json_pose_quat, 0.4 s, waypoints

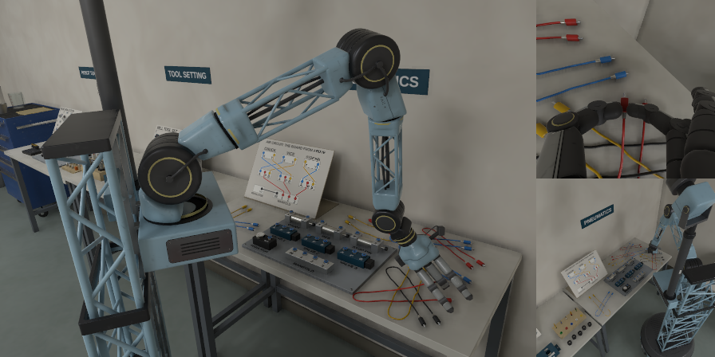R 783 -49 39, 54 -24 -81, -25 -96 12, 5, tips 0 -17 158, 30 111 167, 0 12 160, -30 111 167. Camera 58 -880 795, 23 90 -37, 96 -27 -6
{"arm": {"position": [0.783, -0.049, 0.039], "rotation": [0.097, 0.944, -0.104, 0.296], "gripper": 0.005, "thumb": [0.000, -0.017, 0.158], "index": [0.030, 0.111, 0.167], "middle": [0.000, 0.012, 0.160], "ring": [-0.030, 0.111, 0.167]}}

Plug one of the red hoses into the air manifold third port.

{"arm": {"position": [0.783, -0.049, 0.071], "rotation": [0.097, 0.945, -0.104, 0.295], "gripper": 0.000, "thumb": [0.000, -0.011, 0.154], "index": [0.030, 0.101, 0.173], "middle": [0.000, 0.000, 0.154], "ring": [-0.030, 0.099, 0.175]}}
